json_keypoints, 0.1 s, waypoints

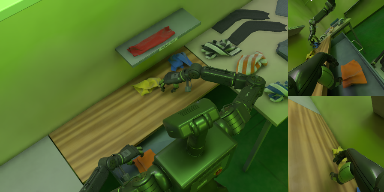R 485 -267 868, 12 11 -99, 75 64 16, 34, tips 15 23 124, 24 71 125, 6 71 125, -10 40 66, -21 39 60. L 297 100 807, 1 -26 -96, -10 96 -26, 38, tips 15 -20 124, 24 -74 125, 6 -73 125, -10 -40 66, -21 -39 59. Base. Camera -325 439 2433, 46 -31 -83, -62 -79 -5
{"right": {"points": [470.9, -280.3, 986.5, 465.2, -283.9, 863.7, 505.5, -249.9, 872.5], "thumb": [14.9, 22.8, 124.4], "index": [23.7, 71.1, 125.0], "middle": [6.2, 71.4, 125.4], "ring": [-9.7, 40.0, 66.4], "little": [-21.5, 39.0, 60.0]}, "left": {"points": [296.2, 132.1, 922.5, 294.4, 128.4, 799.1, 300.3, 72.6, 814.5], "thumb": [15.0, -20.3, 124.1], "index": [23.8, -73.6, 125.0], "middle": [6.4, -73.3, 125.1], "ring": [-9.9, -40.4, 66.2], "little": [-21.2, -39.2, 59.3]}, "base": [0.0, 0.0, 0.000]}

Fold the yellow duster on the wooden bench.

{"right": {"points": [469.6, -281.5, 986.2, 464.9, -284.3, 863.4, 505.1, -250.2, 872.7], "thumb": [15.1, 22.6, 124.4], "index": [23.6, 71.2, 125.0], "middle": [6.2, 71.0, 125.3], "ring": [-9.8, 40.3, 65.5], "little": [-20.7, 39.4, 59.1]}, "left": {"points": [345.2, 152.1, 978.2, 318.1, 144.9, 857.1, 347.7, 88.8, 871.2], "thumb": [15.0, -16.9, 124.1], "index": [23.8, -76.8, 125.0], "middle": [6.3, -77.2, 125.1], "ring": [-10.0, -40.4, 65.5], "little": [-20.9, -39.6, 57.9]}, "base": [0.5, 0.1, 0.000]}
